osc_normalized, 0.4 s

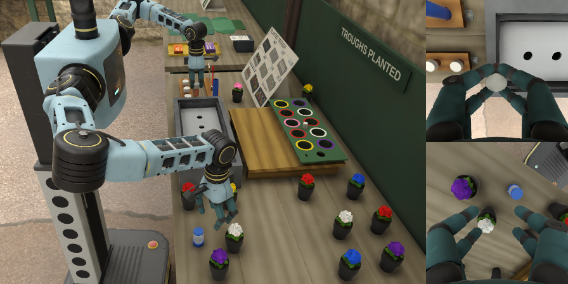R 422 -326 152, 0 0 -100, -62 79 0, 48, tips 19 -33 131, 19 32 131, -19 32 131, -19 -32 131. L 334 373 178, 0 1 -100, 15 -99 -1, 4, tips 19 8 130, 19 -12 131, -19 -12 131, -19 10 130. Base. Camera 412 -983 862, 0 81 -59, 100 2 2

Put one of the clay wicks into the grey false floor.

[0.000, 0.000, 0.000, 0.000, 0.000, 0.000, 0.13, 0.000, 0.000, 0.000, 0.000, 0.000, 0.000, 0.000, 0.000, 0.000, 0.000, 0.000, 0.000, 0.074, -0.321, -0.239, 0.000, 0.000, 0.000, 1.00, 0.000, 0.006, 0.007, 0.000, -0.007, 0.005, 0.000, -0.010, 0.010, 0.000, 0.011, 0.008, 0.000, 0.000, 0.000]
